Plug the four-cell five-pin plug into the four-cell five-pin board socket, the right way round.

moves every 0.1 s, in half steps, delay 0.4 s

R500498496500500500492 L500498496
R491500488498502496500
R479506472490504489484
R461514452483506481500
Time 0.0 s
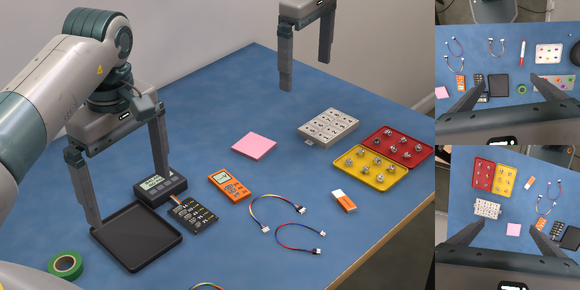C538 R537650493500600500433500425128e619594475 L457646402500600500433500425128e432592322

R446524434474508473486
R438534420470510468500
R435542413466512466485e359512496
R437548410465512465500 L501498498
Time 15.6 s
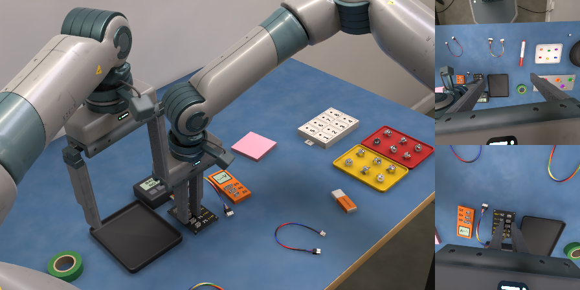C538 R474696443494600507425500434020e553595461 L457646402500600500433500425128e432592322

hold
R500498500500500500500
hold
hold
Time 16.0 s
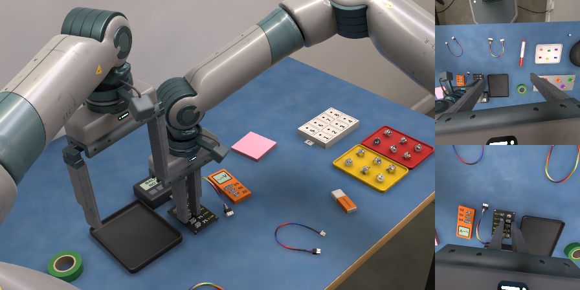C538 R474696442496600504425500434014e553596461 L457646402500600500433500425128e432592322

hold
hold
R501502498
R501504498
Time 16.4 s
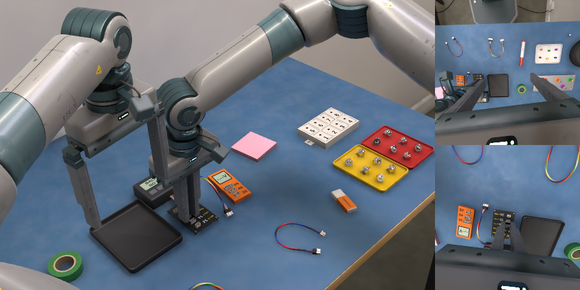C538 R474696442496600504425500434014e553596461 L457646402500600500433500425128e432592322

R501508498
R501510498
R501512498
R501516498e490508497
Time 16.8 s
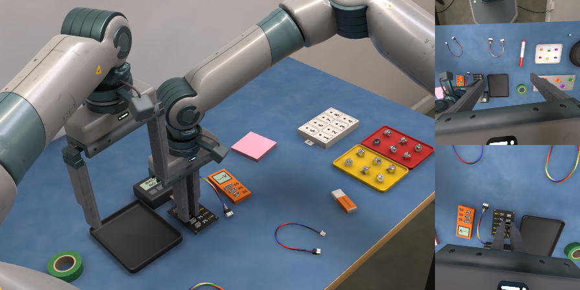C538 R474696443496600504425500434014e553596461 L457646402500600500433500425128e432592322

R503518499
R503518499
hold
hold
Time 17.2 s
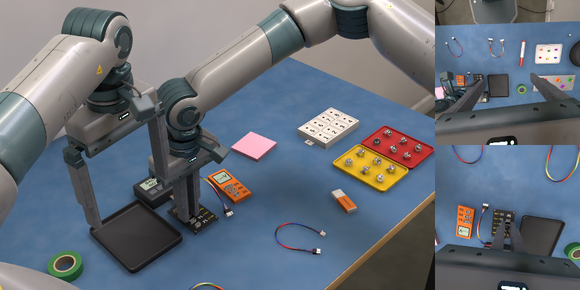C538 R474696443496600504425500434014e553597461 L457646402500600500433500425128e432592322

R503510499
R503502499
R503494499
R503490499
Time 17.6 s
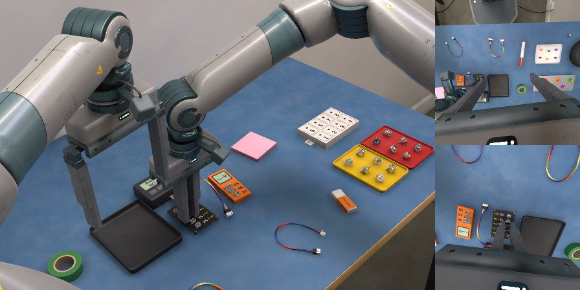C538 R474697443496600504425500434014e552596461 L457646402500600500433500425128e432592322

R501488498
hold
hold
hold
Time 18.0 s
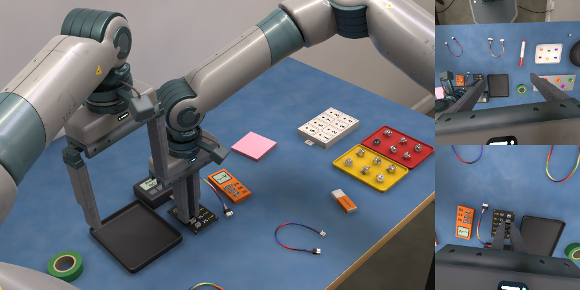C538 R474697443496600504425500434014e552596461 L457646402500600500433500425128e432592322

hold
hold
R501494498500500500510
R501498498500500500508
R501500498
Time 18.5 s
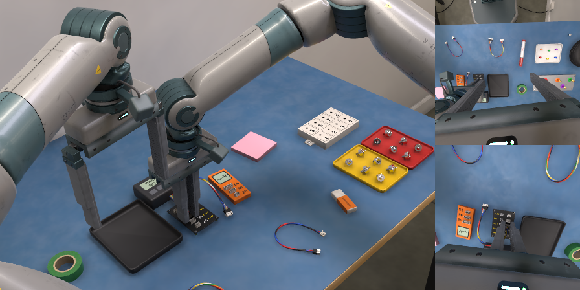C538 R474697443497600503425500434014e553596461 L457646402500600500433500425128e432592322

R504504498500500500504
R503496499
R503482499500500500506
R505456496
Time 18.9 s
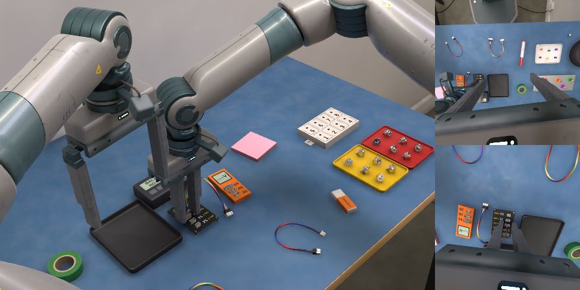C538 R474696443496600503425500434022e553596461 L457646402500600500433500425128e432592322

R507432492500500500512
R513404486e518446492
R519386479500500500506
R522390474
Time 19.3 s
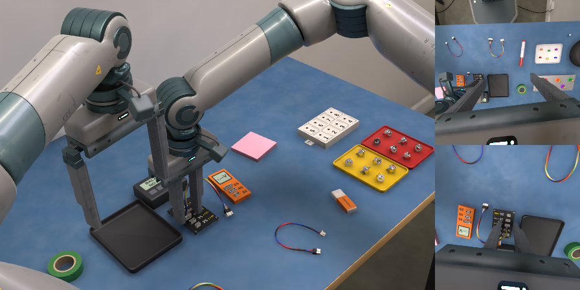C538 R474696443496600503425500434032e553596461 L457646402500600500433500425128e432592322

R525408473
R518442481
hold
hold
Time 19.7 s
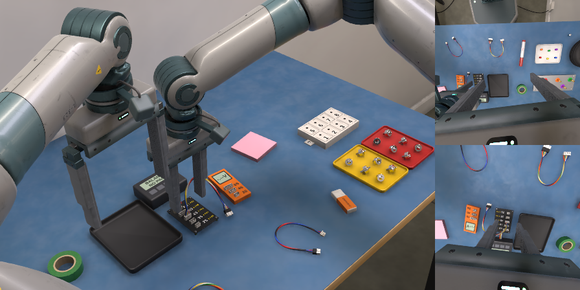C538 R475683441496600503425499434050e556588460 L457646402500600500433500425128e432592322

hold
hold
hold
hold
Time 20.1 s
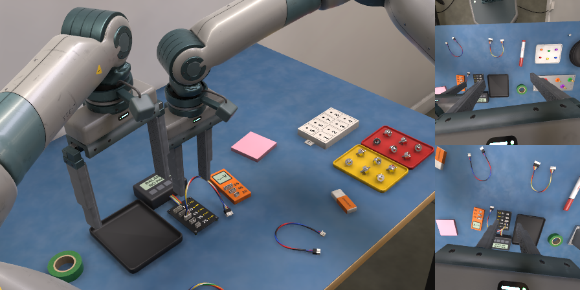C538 R478672438496600504425499434050e559582459 L457646402500600500433500425128e432592322

hold
hold
hold
hold
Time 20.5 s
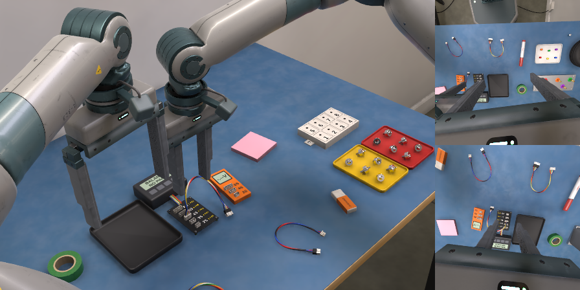C538 R478672438496600503425499434050e559582459 L457646402500600500433500425128e432592322

hold
hold
hold
hold
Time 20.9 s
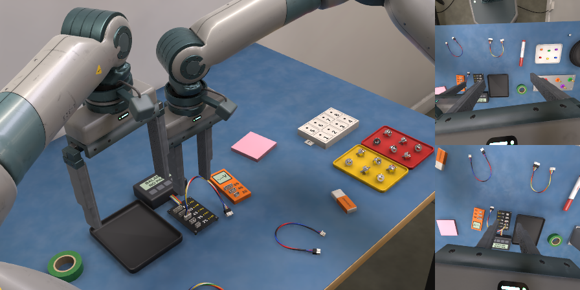C538 R478672438496600503425500434050e559582459 L457646402500600500433500425128e432592322

done
